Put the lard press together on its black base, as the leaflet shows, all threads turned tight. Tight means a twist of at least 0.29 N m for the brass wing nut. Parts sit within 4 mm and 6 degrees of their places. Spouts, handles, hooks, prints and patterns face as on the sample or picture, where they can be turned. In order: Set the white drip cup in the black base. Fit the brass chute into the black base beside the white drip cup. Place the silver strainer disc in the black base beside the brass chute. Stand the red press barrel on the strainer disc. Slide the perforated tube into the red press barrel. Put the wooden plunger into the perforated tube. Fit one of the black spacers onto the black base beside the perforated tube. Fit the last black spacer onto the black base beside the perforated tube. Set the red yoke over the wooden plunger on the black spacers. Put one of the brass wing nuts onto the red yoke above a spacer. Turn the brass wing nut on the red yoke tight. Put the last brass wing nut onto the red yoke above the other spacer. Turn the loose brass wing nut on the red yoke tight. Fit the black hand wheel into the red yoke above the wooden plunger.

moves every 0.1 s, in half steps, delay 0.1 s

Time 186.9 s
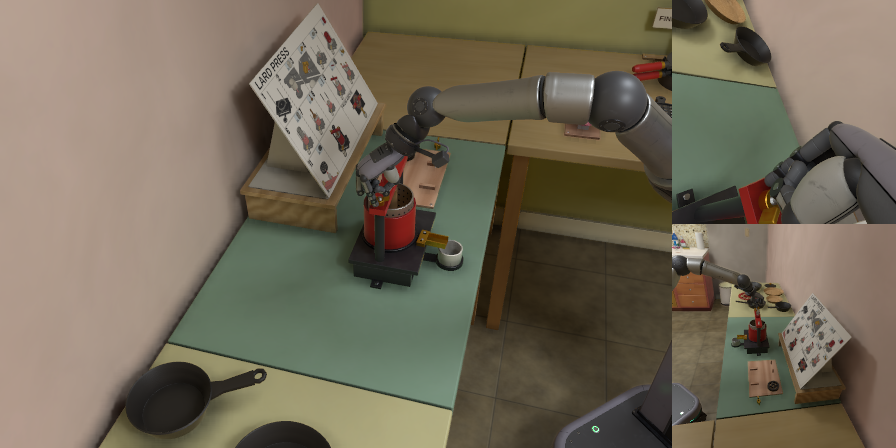C541 R508687481500600500403500477000t518537568i515540604m505537562r492534556e599628463

R495498515500510500500
R496498519500512500500i499500500
R496498524501512502500
R498498530501512502500i499502501
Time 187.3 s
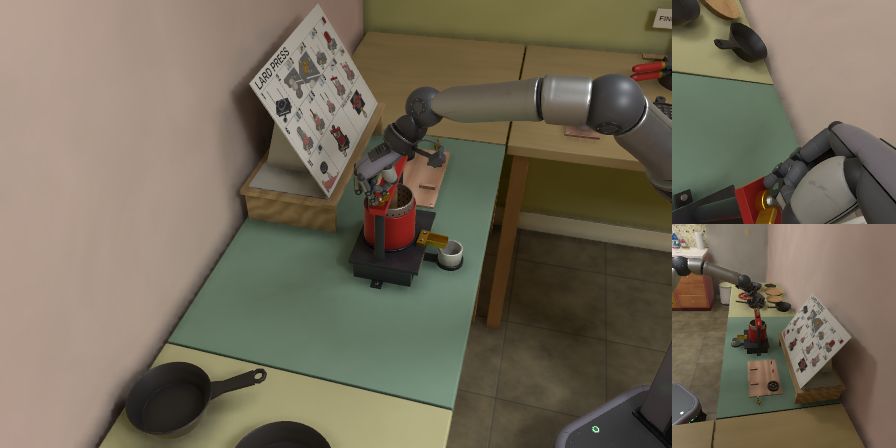C541 R508687481501600500402501482000t518537568i515537603m505537562r492534556e598629463

R500496533501514502500i499504501
R501496539500514500500
R501496542501514502500i499504501
R501496542i498506502
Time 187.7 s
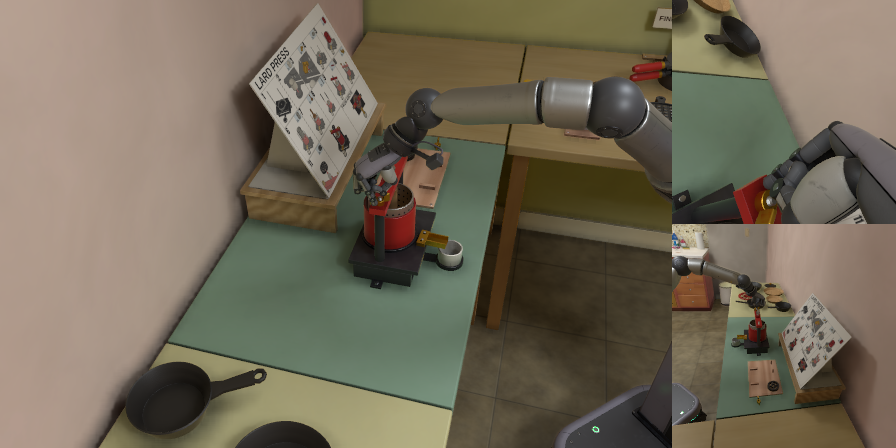C541 R507687482500600500401500488000t518537568i515537604m505537562r492534556e598630462

Ri498507502
Ri498505501
hold
Ri498504501
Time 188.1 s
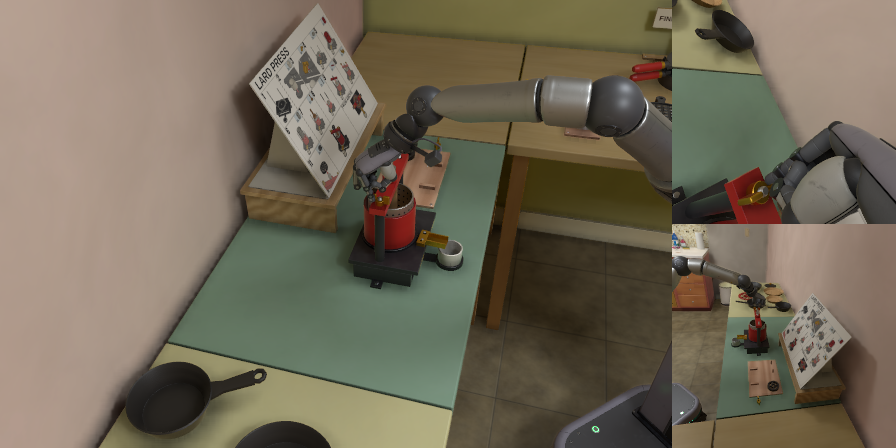C541 R507687484500600500401500490000t518537568i515540604m505537562r492534556e598629462

R504498526502506499500
R510498527502518499500
R514500529502530499500
R514500529503540501500
R513500532503544501500
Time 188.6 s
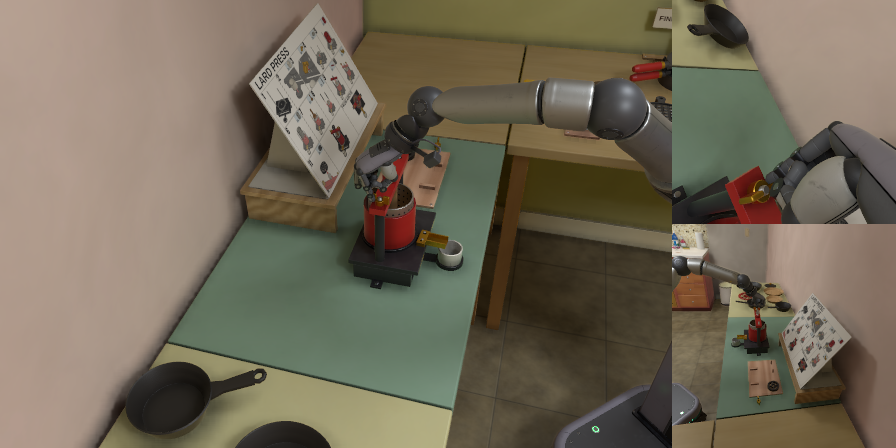C541 R508687484500600499400500500000t518537568i514543605m505537562r492534556e599630458

R512500530503546501500i499500500
R512500530502546499500i499499500
R515500531502546499500i499498499
R515500531502546499500
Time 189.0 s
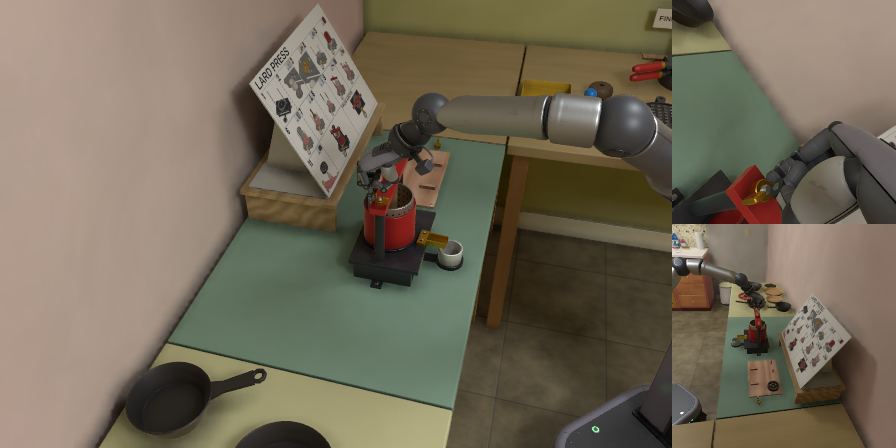C541 R508687484500600499403500525000t518537568i514545606m505537562r492534556e599634450

R518502532502546499500i499499500e492540460
R519502530502544499500i499497499
R519502530502534499500
R519502530i499496499
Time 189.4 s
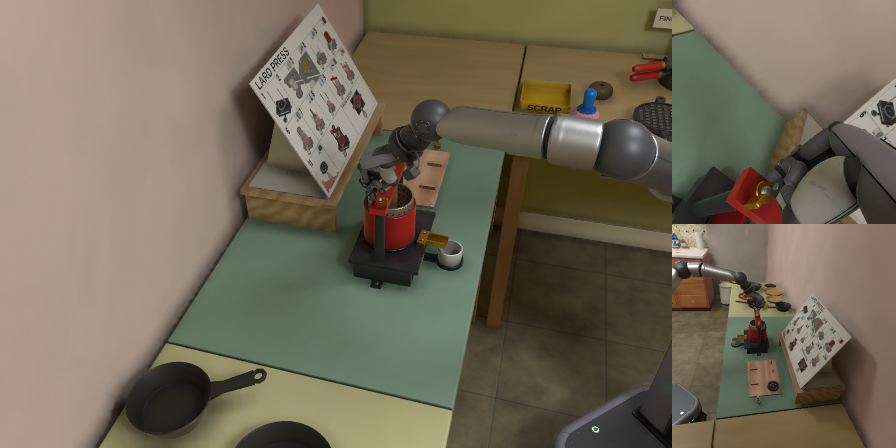C541 R509687485499600499412500548000t518537568i515545606m505537562r492534556e598639444

Ri499495499
hold
Ri499495498
R517502527
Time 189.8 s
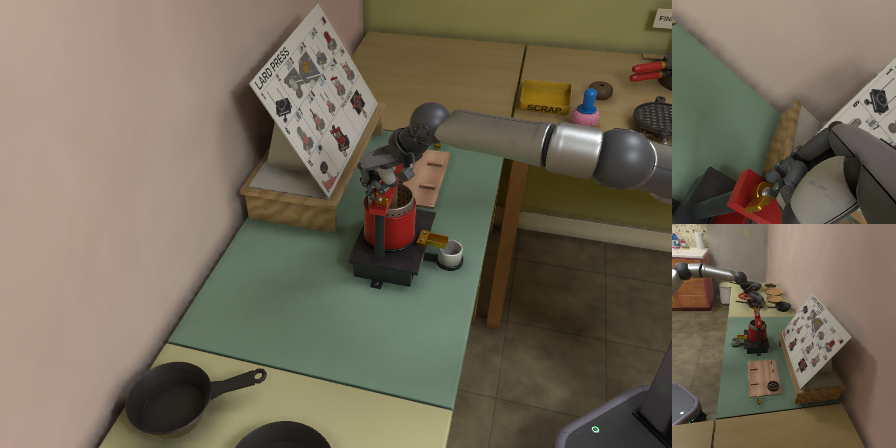C541 R508687485499600499414499551000t518537568i515544606m505537562r492534556e598640444

R506502510i499494498
R494498494i499493498
R494484490
R497468492i501492497
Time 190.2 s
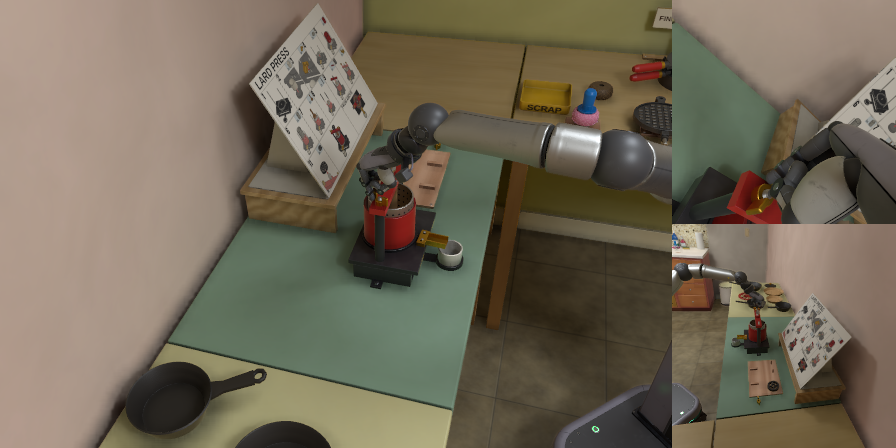C541 R508687485500600500415500553000t518537568i514541605m505537562r492534556e597642444

R500454493i500494498
R500452496i500496498
R501466497i499502501
Ri499503501
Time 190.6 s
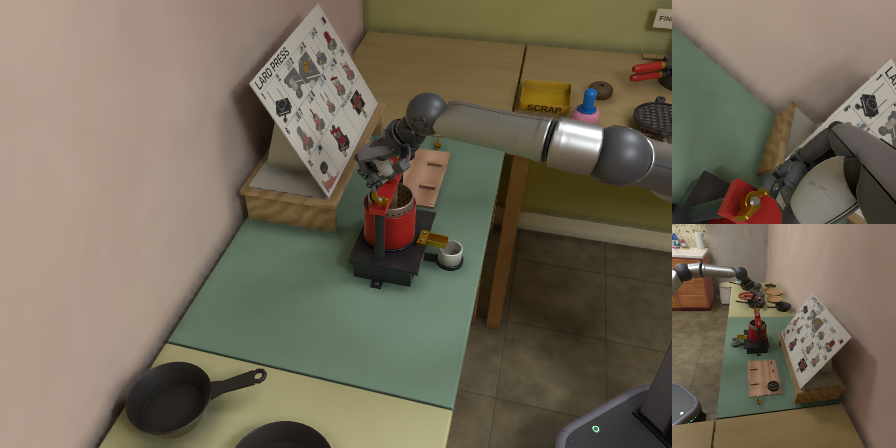C541 R507680484500600500415500553000t518537568i515535602m505537562r492534556e597640445

hold
Ri499503501
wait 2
Rt499500507i499508503m500499504
Rt498493524i500524504m499503519
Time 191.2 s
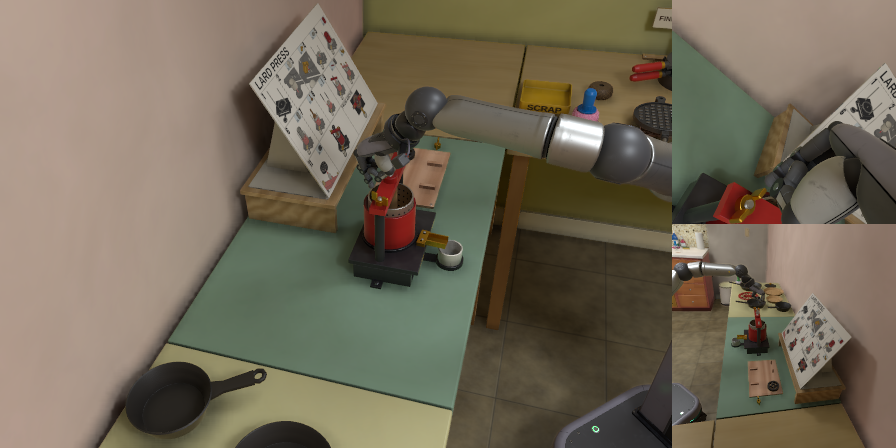C541 R507679484500600500415500553000t518537568i514540605m505537562r492534556e597640445

Rt496473535i501537502m499523537
Rt496457528i504536499m500544537
Rt497461513i505527496m501545522
Rt499475500i504515496m501532506
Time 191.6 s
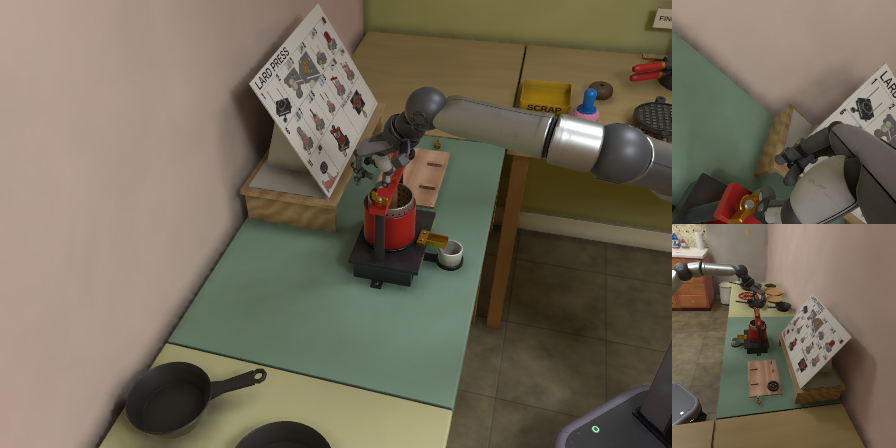C541 R507679484500600500415500553053t514506605i516579607m504566603r492534556e597640445

Ri503508498m501516500
Rt500495499
hold
hold
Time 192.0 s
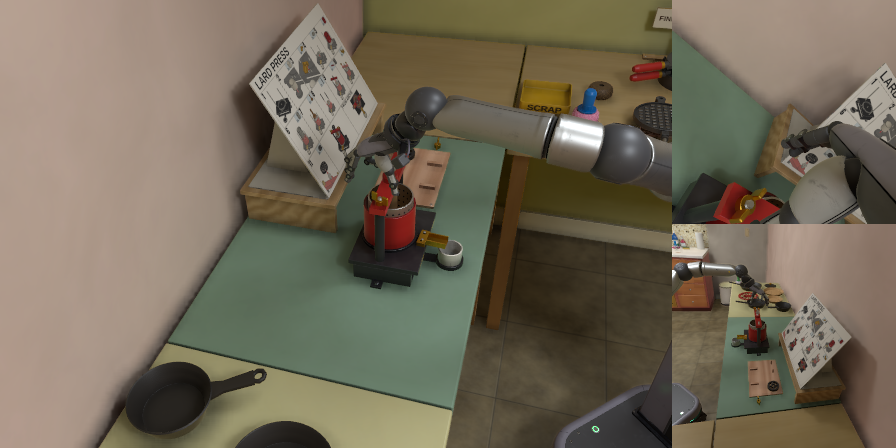C541 R507679484500600500415500553081t513489603i520588605m505589605r492534556e597640445

hold
hold
R509480514500498500500t500508501i500489501m500491500
R516466533t500512501i500486501m500488500
R530468566500494500500t500513501i500487500m500488500
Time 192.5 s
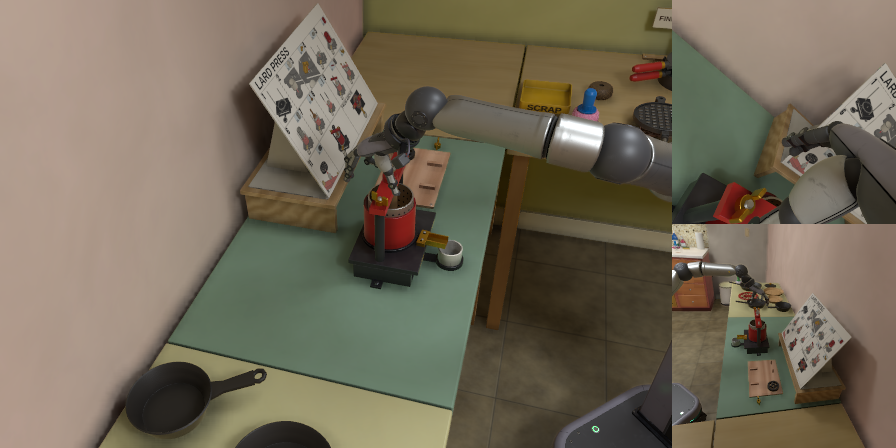C541 R507677485500600500415500553077t513493604i520582606m505585605r492534556e598638447

R541486595500492500500t500513500i500489500m500488500e507466533
R547506612500490500500t500513500i500488500m500488500
R550522617500492500500t500513500i500488500m500488500
R550530617500492500500t500511500i500495500m500489500
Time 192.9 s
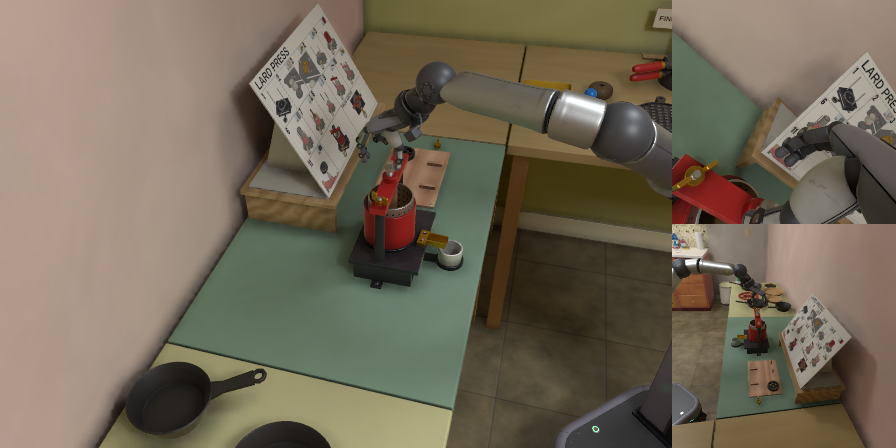C541 R514676501500600500413500549046t513510605i520567605m505569605r492534556e599632454

R549536616500490500500t500503500i500495500m500495500
R549540616500490500500t500503500m500496500
R548542614503490501500t500499500i500499500m500499500e502476586
R548544614503490501500t500505499i500498499m500497499r500500499e503484591
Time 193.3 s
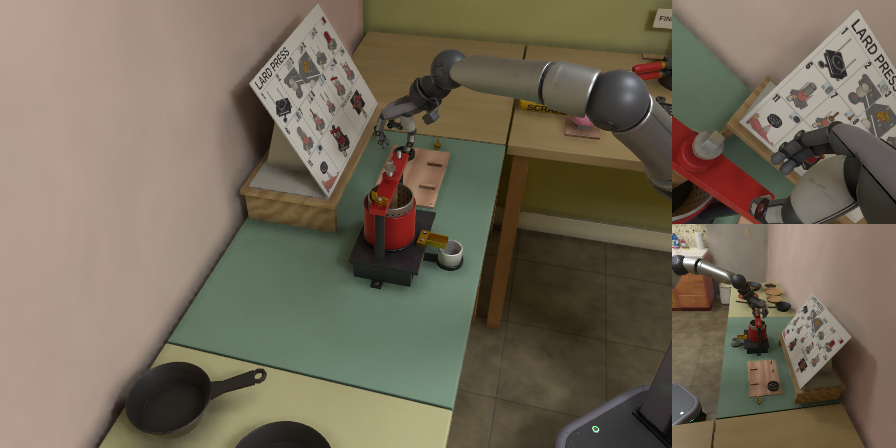C541 R522683522500600499410500543032t513516605i520561605m505561605r492534556e600626468

R548542614502490499500t500503500i500499500m500499500e504490597
R549542616500492500500t500504500i500497500m500498500e507494604
R549542616500492500500t500508498i499495499m500496499r500500498e509500608
R548544614500492500500t499500500i500501500m500500501r500500501e512508608
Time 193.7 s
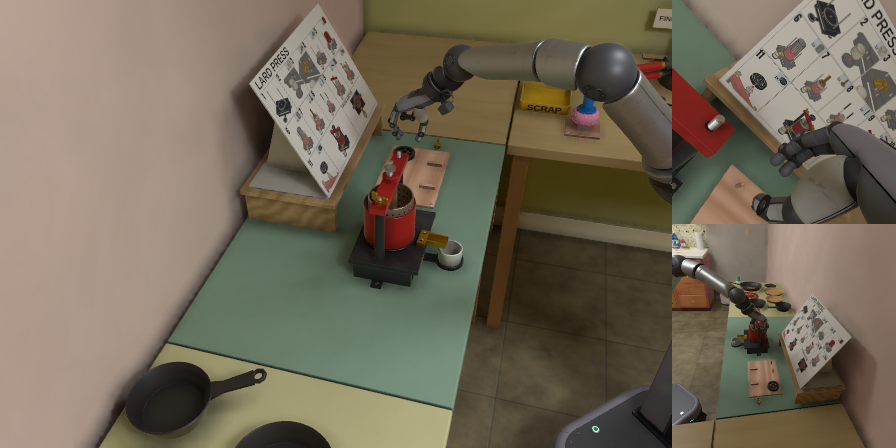C541 R531690543500600500408500538026t513520604i520559605m505559605r492534555e601624486

R548544614500490500500i500502500m500501500e512518608
R548544614500490500500
R548546614503490501500m500501500
R547548612503492501500t500499500
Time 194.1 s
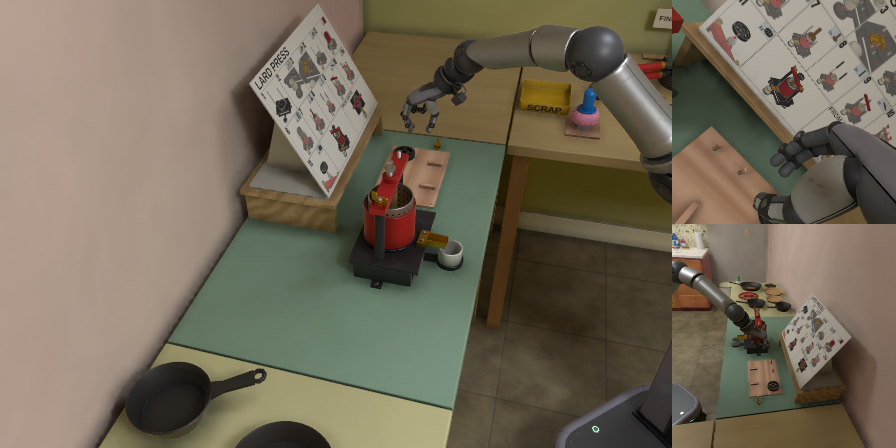C541 R539698564500600499405500533027t512520604i520559605m505559605r492534556e603629505

R546550610500492500500e504564589
R545554609500492500500e500578585
R543560605500490500500e496592580
R541568599503492501500e505598582
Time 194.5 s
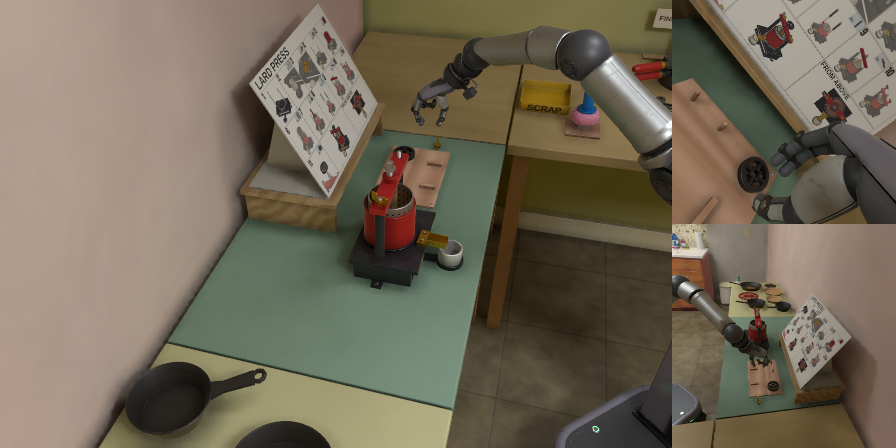C541 R547708584500600499404500527028t512519604i520559605m505560605r492534556e604641521

R539576591503492501500e516606578
R531576568
R519568542500496500500
R509544518
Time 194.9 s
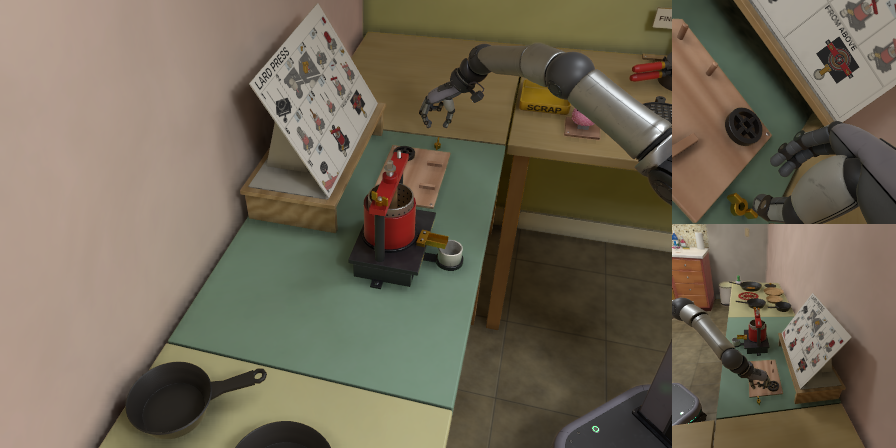C541 R553721600500600500403500523028t512519604i520559605m505560605r492534556e606658533

hold
R502502499
hold
hold
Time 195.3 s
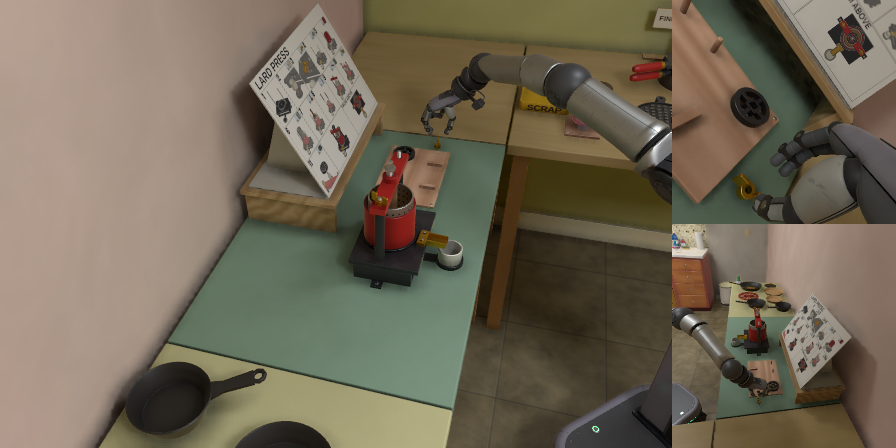C541 R554726601500600500403500522028t512519604i520559605m505560605r492534556e607660534

hold
hold
R498498497
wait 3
R502518499
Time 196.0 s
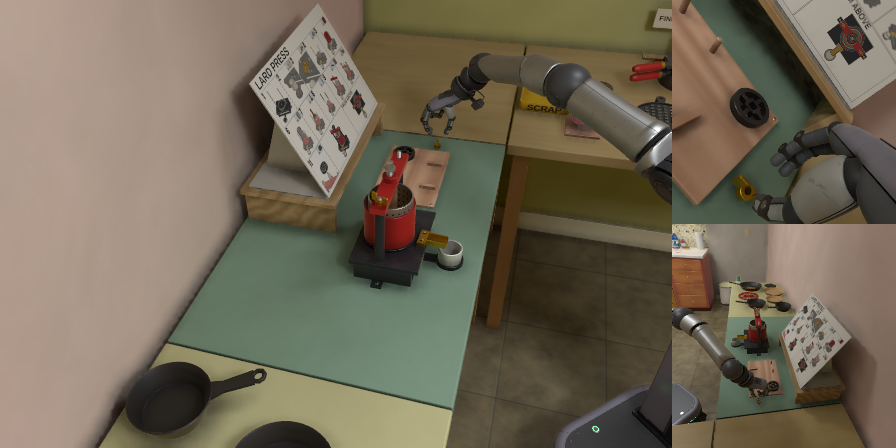C541 R553726601500600500403500522028t512519604i520559605m505560605r492534556e607661534

R503540498
R504554500500498500500
R502550499
R502532499
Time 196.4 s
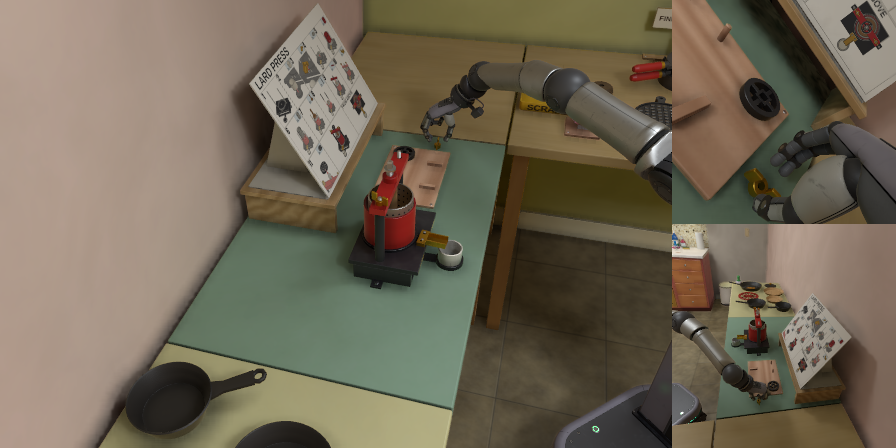C541 R554734601500600500402500522028t512519604i520559605m505560605r492534556e608666536

R501514497501500502500
hold
hold
hold
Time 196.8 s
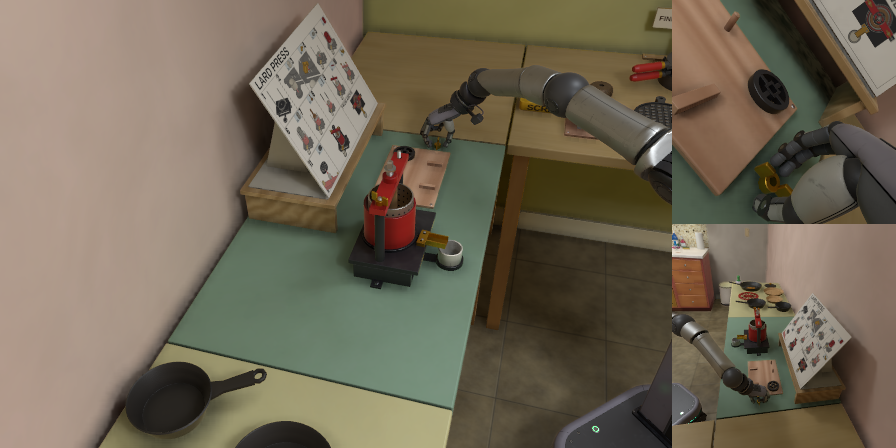C541 R554736602500600500402500522028t512519604i520559605m505560605r492534556e608667536

Rt500504500i500497500m500496500
Rt500505500i500496500m500495500
Ri500496500m500495500
Rt500504500i500496500m500495500
Rt500503500i500496500m500495500
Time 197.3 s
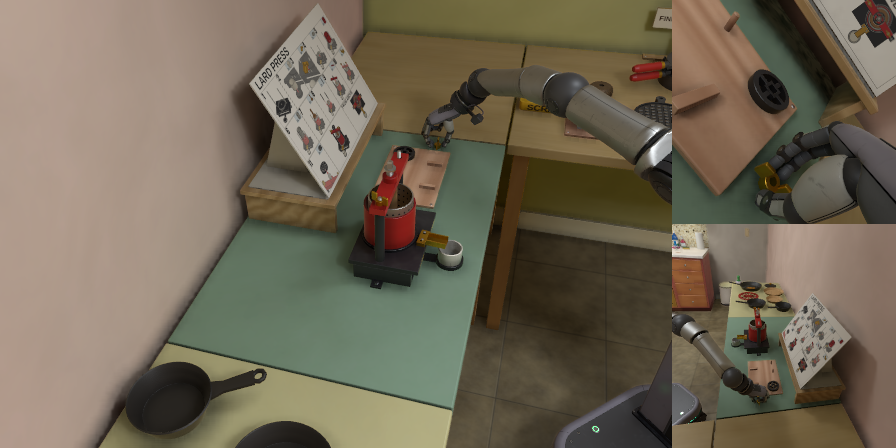C541 R554736602500600500402500522018t512524604i520555605m505554605r492534556e608667536

Rt500503500i500496500m500495500
Rt500504500i500496500m500495500
Rt500499500i500496500m500499500
Ri500495500m500501499
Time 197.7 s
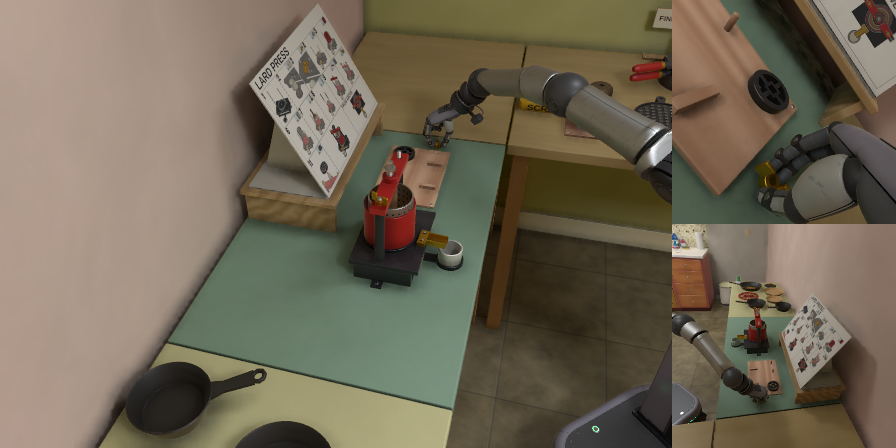C541 R554736601500600500402500522012t512525605i520551605m505550606r492534556e608667536

Rt501506498i500499499m500497498r500500499
Rt501513497i499498499m500494498r500500497
Rt501511498i499499499m500495499
R500494496t501510498i499497499
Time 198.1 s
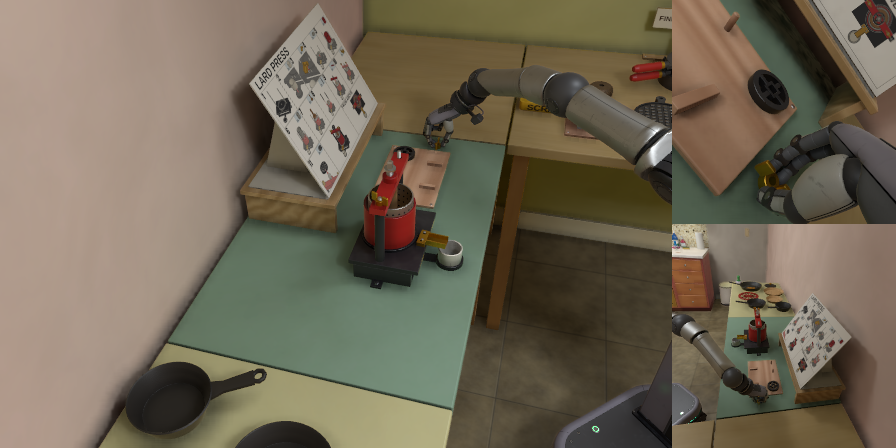C541 R554736602500600500402500522010t513527604i520551605m506549605r492534553e608667536

R495474492500498500500t501510497i499495498m499495498r500500498
R487448482500494500500r500500498
R468424461500484500500m499494497r500500498
R451412441500476500500r500500498
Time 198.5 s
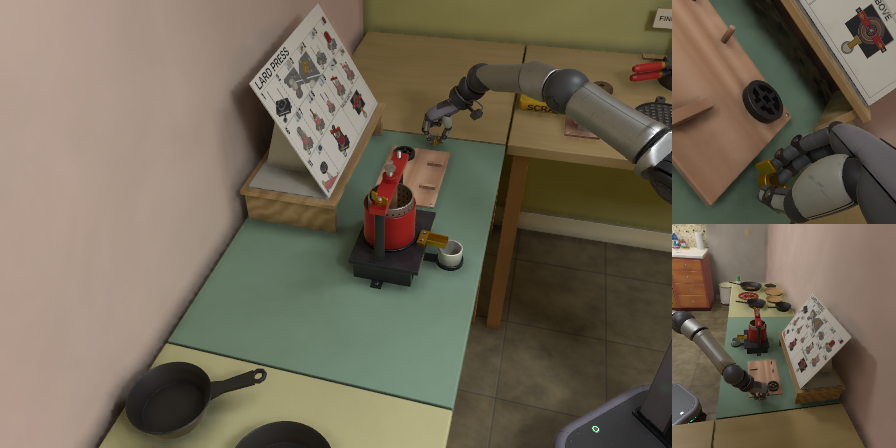C541 R551729599500600500402500518010t513527604i520551605m505549605r492534551e607662534

R439410425500470500500t500510497r500500498
R435414416500468500500r500500498
R437420407500466500500t500511497r500501498
R439424404500464500500t500511496r500501498
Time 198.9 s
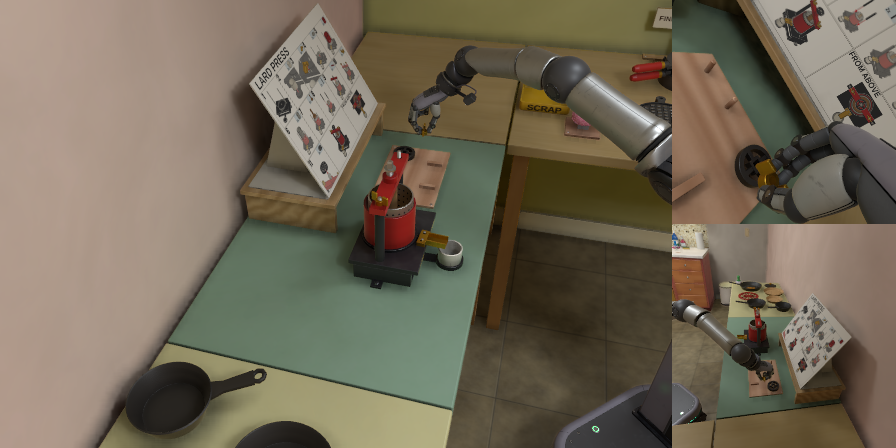C541 R540714585500600500400500499010t513527604i519551605m505549605r492535549e603652528

R443426399500464500500i499494498
R446428397500464500500t500512496r500501499
R453428392500464500500m500494497r500501499e479464452
R457428390500464500500
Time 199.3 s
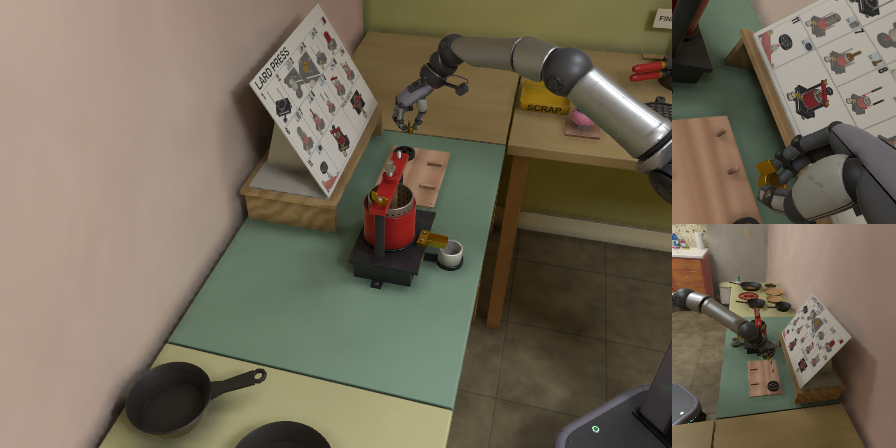C541 R530701567500600501403500477010t513528604i519551605m505549605r492536547e600644519

R464430388500464500500
R468432385500462500500
R476434383498462501500t500513496
R482436381498462501500i499493498
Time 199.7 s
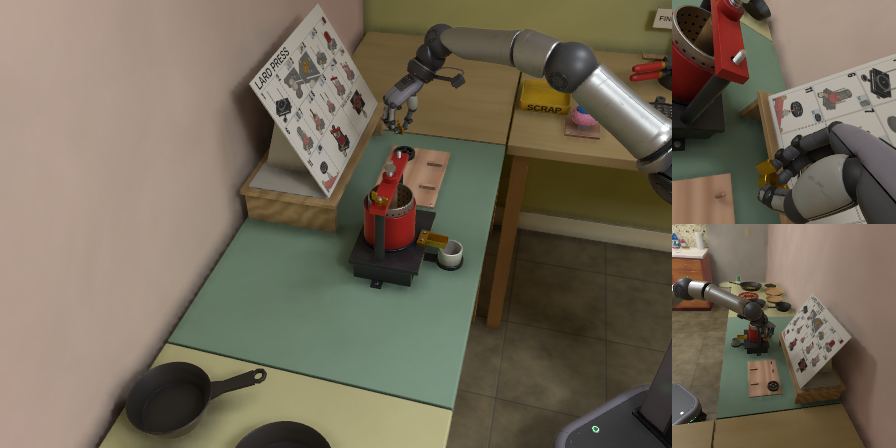C541 R524689547499600501411500455009t513528604i519551605m505548605r492536547e598637510

R487440378500462500500
R491448380500462500500
R497470398499468498500e497476454
R500490422497476499500
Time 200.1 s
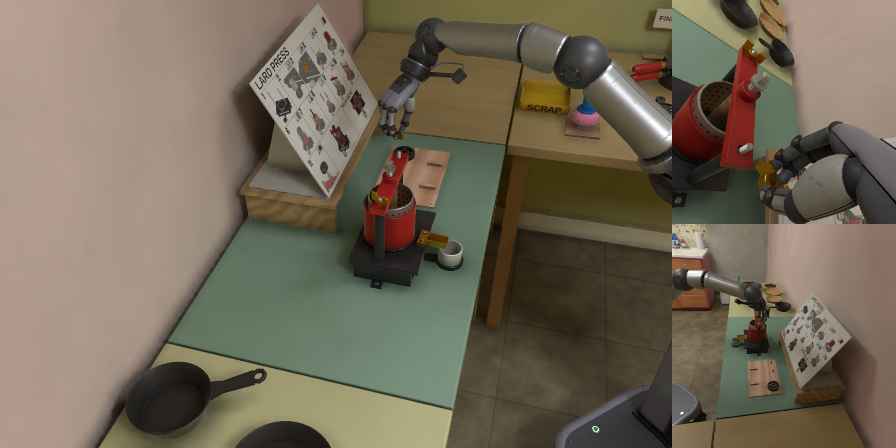C541 R522680526499600501423500436009t512528604i519551605m505548605r492536547e599631501

R502502454
R502502480500494500500
hold
hold
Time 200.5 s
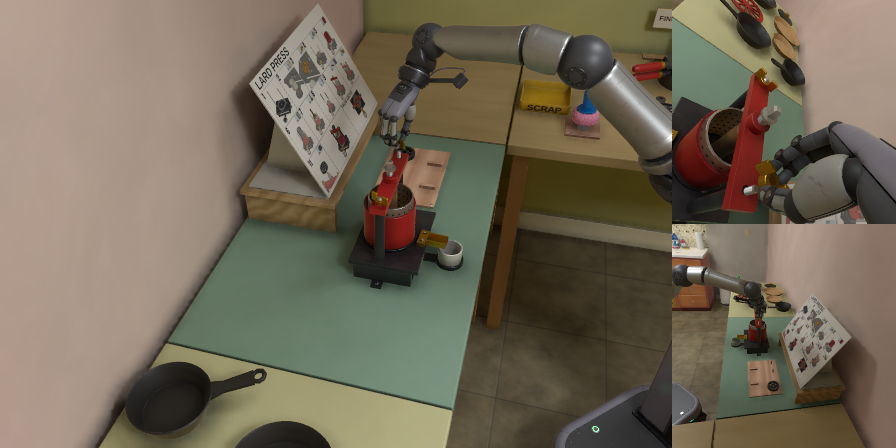C541 R522681521500600500427500432009t512528604i519551605m505548605r492536547e598630498

hold
hold
hold
R504498500
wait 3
R502502499
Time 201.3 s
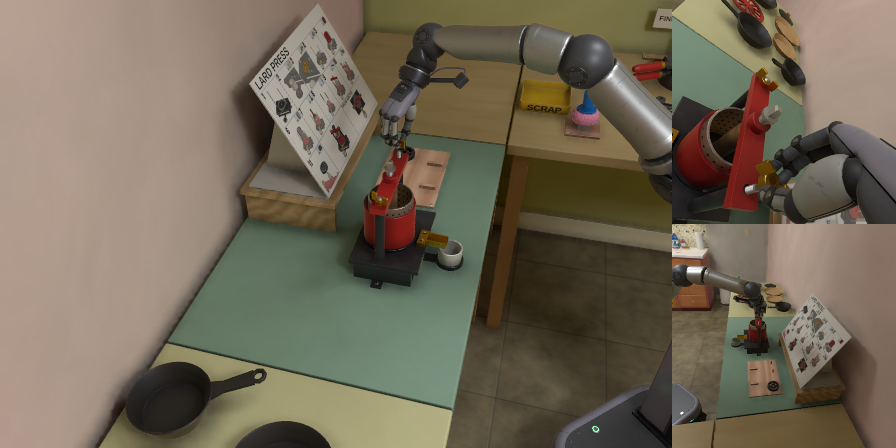C541 R522681521500600500427500432009t512528604i519551605m505548605r492536547e599630498

R502506499
R503508501
R503510501
R503514501
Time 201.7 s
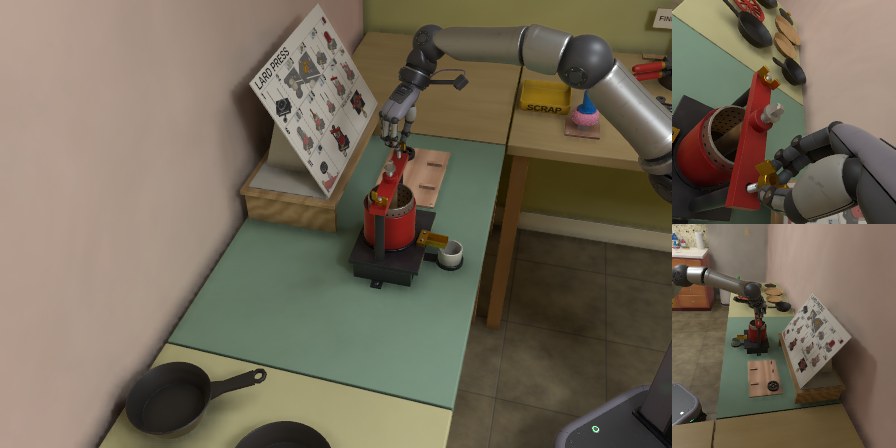C541 R522682521500600500427500432009t512528604i519551605m505548605r492536547e599630499

R502518499
R503514498
hold
hold
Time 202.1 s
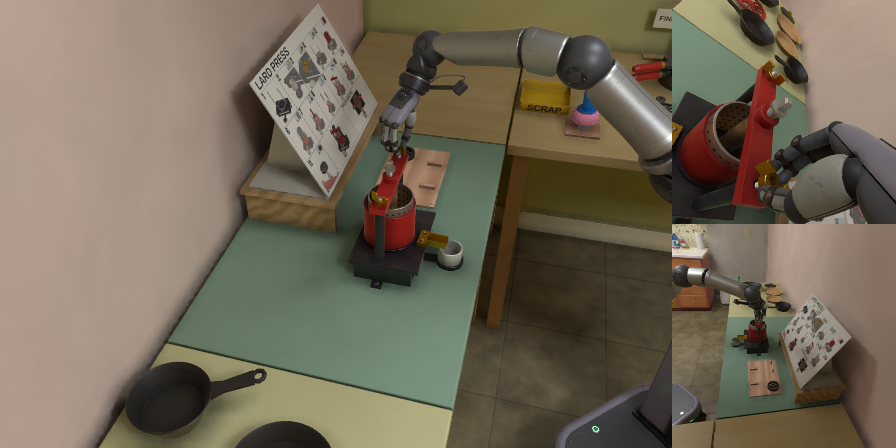C541 R522685521500600500427500432009t512527604i519551605m505548605r492536547e598630499

R502498499
hold
R502500499
R502506499500502500500
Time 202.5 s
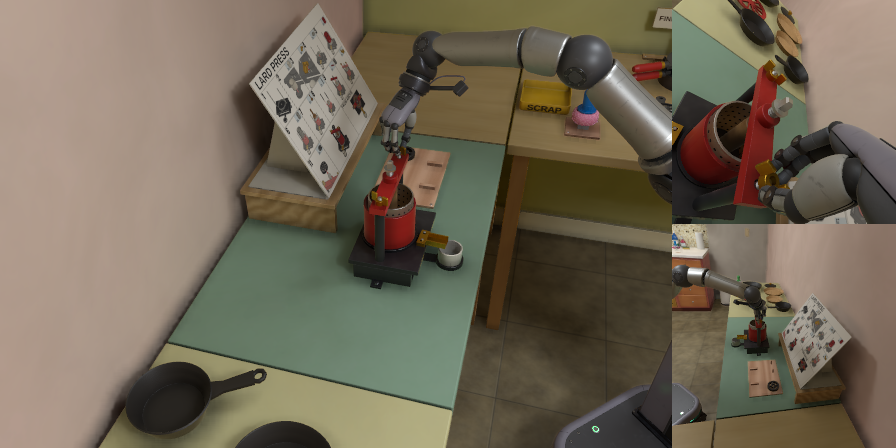C541 R522685521500600500427500432009t512528604i519551605m505548605r492536547e598630499

R502512499500508500500
R502510499500520500500
R502504499500532500500
R503500498500540500500
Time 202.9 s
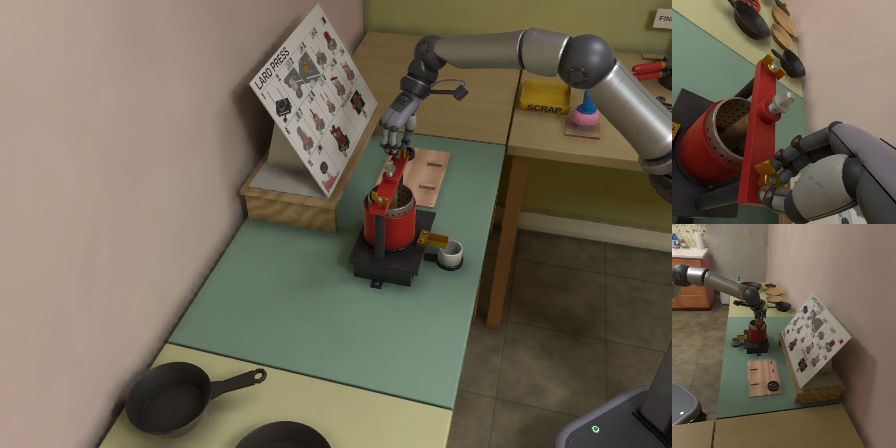C541 R522687521500600500420500439009t511528604i519550605m505549605r492536547e599628497

R503500498500542500500
R502500499500544500500
R502500499500544500500e506486456
R502500499501544502500i499495498m500492497
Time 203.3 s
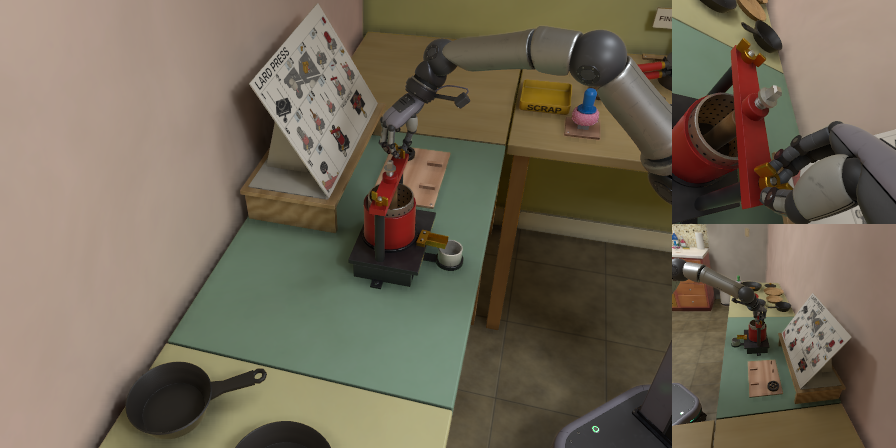C541 R522687521500600500407500463009t510528604i519550605m505549605r492536547e601625491

R502500499501544502500
R502500499500544500500
R502500499500540500500
R502500499500528500500t504512496
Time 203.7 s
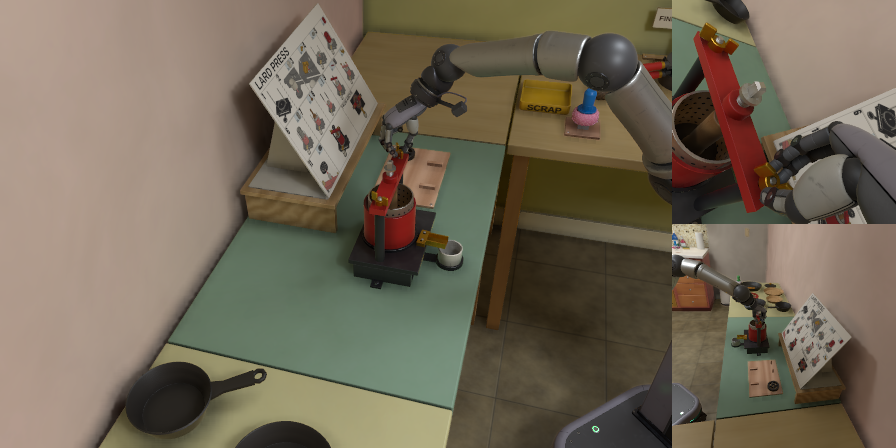C541 R522687521499600500401499488009t510528604i519550605m505549605r492536547e602623483

hold
hold
hold
R502500496t502510498i500496499m500494498
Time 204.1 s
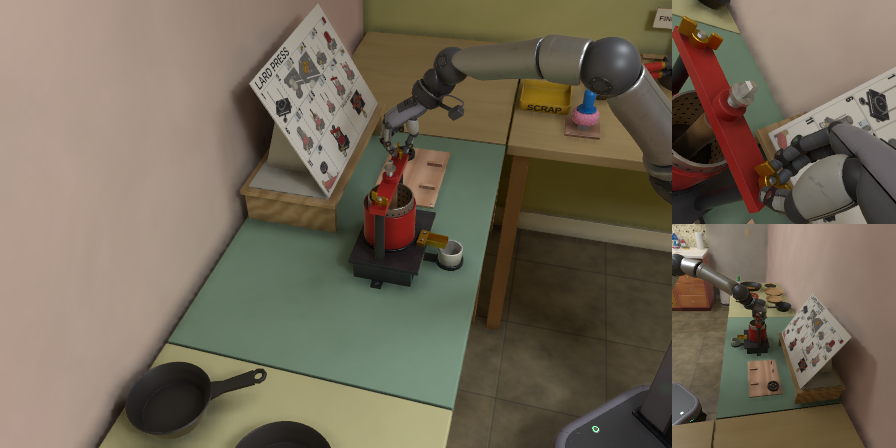C541 R522687522499600500400499495009t512528604i519550605m505549605r492536547e602623481

Rt500503499i500498499m500498499
Rt500499500i500501500m500501500
Rt500498500i499502500m500502500
Rt500497500i499503500m500503500
Rt500496500i500504500m500504500
Rt501494500i500507500m500509500r500499504
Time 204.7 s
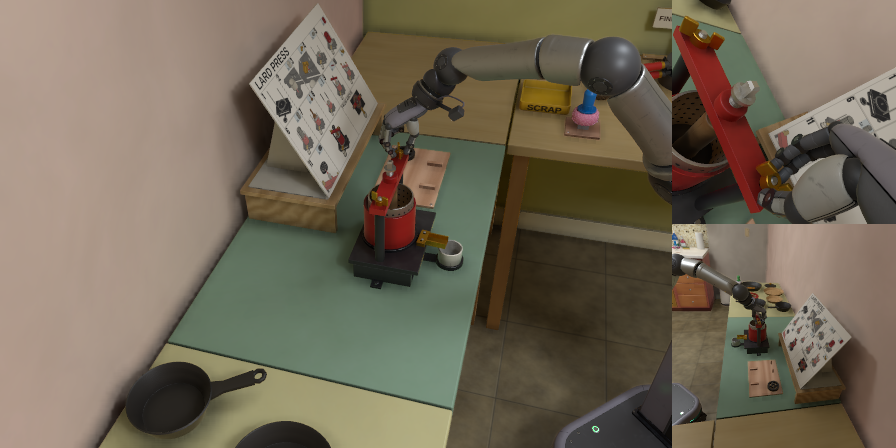C541 R522687521500600500400500495015t511525604i519553605m506552605r492536547e602623481

Ri501505500m500507500
Rr500499504
Ri500501500r500499504
R502496499r500499504
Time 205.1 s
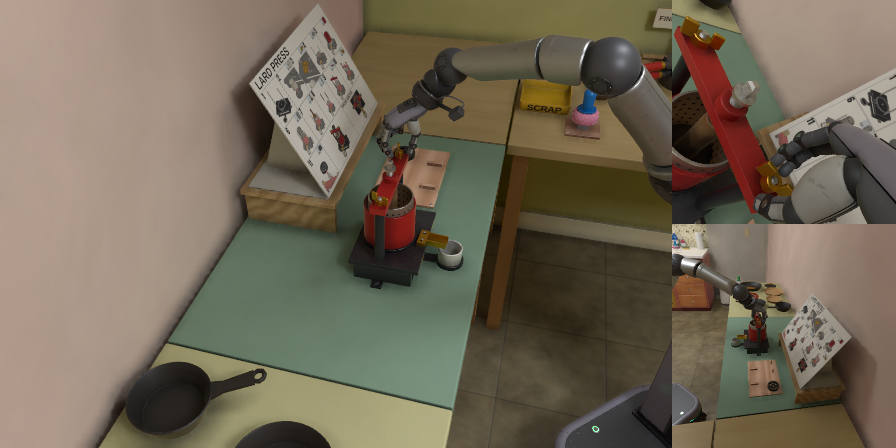C541 R522687521499600500400499494027t512520604i520559605m506560605r492535551e602623481

R502482499r500499504
R502468499
R502456499
R502456499
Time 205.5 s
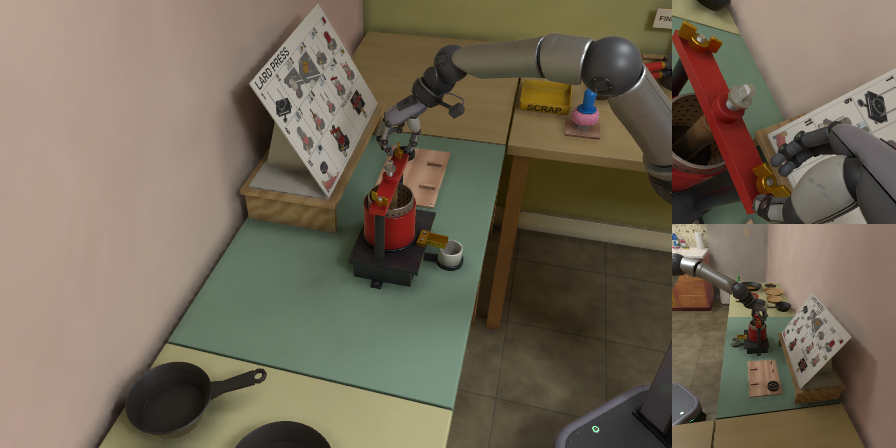C541 R522684521499600500400499494027t512519604i519559605m506560605r492534555e603622480

R502468499
Re496502493
hold
hold
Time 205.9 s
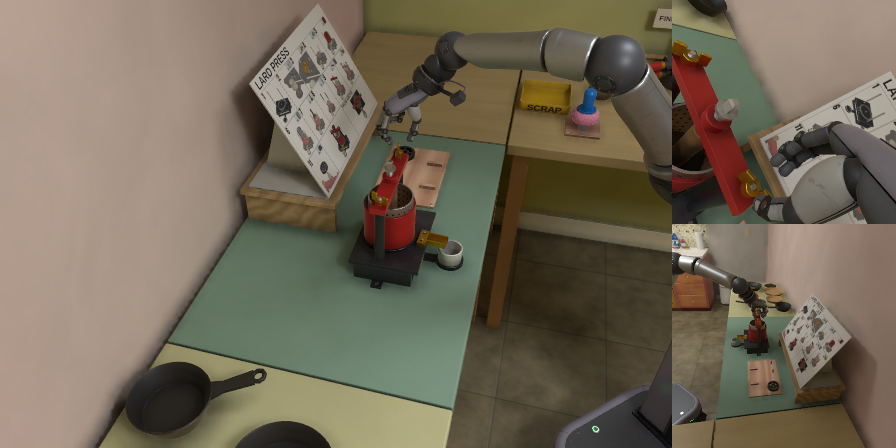C541 R522679521499600500400499494028t512519604i519559605m506560605r492534556e603622479

hold
Rt501500500i500501501
Rt513504500i501510501m500504501r500500501
Rt534521494i502528497m500519503r500499513
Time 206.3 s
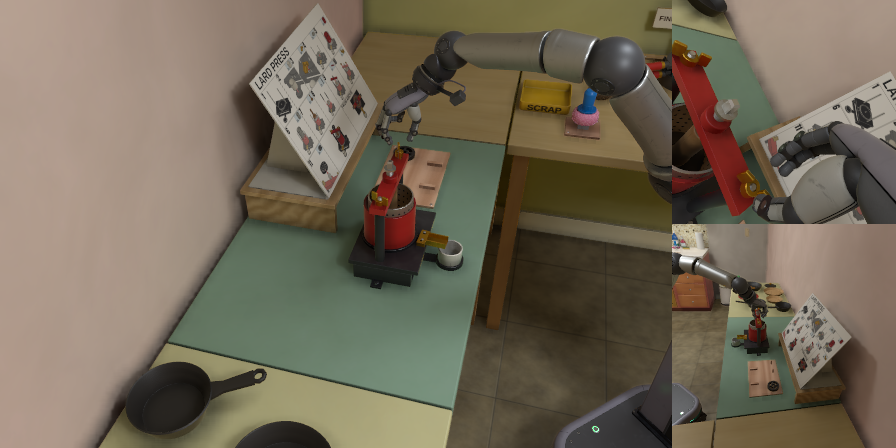C541 R522679521499600500400499494029t515520604i520562606m506561605r492534556e602622479

Rt542538481i502545488m499547496r497521540
Rt531551467i502548478m498559483r494565539
Rt503552462i501531482m498546479r494583514
Rt489535473i500513490r497564490
